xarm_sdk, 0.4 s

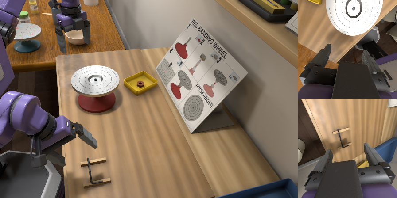R 508 -256 956, 46 18 -87, 81 30 50, 94. L 401 164 1037, 0 0 -100, -65 -76 0, 94. Camera 678 -677 1551, 2 75 -67, 100 5 8
right.set_servo_cartesian([507.9, -256.4, 956.2, 150.2, -0.3, 110.5])
right.set_gripper_position(850)
left.set_servo_cartesian([400.8, 163.8, 1036.9, 179.9, -0.1, -40.2])
left.set_gripper_position(848)

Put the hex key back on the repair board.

finish()
